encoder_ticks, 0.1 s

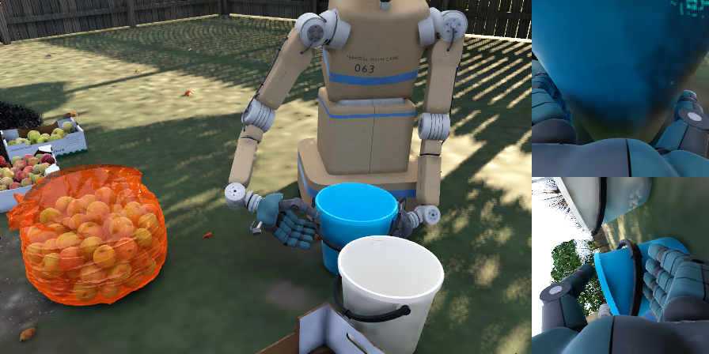R joints 24 36 55 124 -77 78, 529 -290 202, 38 89 -23, -38 -7 -92, 96, tips 0 -63 180, 43 59 184, 14 59 184, -14 59 184, -43 59 184. L joints 35 -1 26 113 -68 -62, 457 -79 99, 34 -94 -7, -94 -34 -2, 156, tips 0 116 167, 43 -113 170, 14 -113 170, -14 -113 170, -43 -113 170. Torso joints 25. Camera 1756 -476 984, -90 3 -44, 5 100 -2
2317,2454,2669,3455,1176,2936,96,0,-63,180,43,59,184,14,59,184,-14,59,184,-43,59,184,2444,2034,2345,3333,1270,1340,156,0,116,167,43,-113,170,14,-113,170,-14,-113,170,-43,-113,170,25

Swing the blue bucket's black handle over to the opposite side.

2323,2456,2685,3440,1182,2924,96,0,-63,180,43,59,184,14,59,184,-14,59,184,-43,59,184,2444,2034,2346,3332,1270,1340,156,0,113,169,43,-111,171,14,-112,171,-14,-112,171,-43,-112,171,25
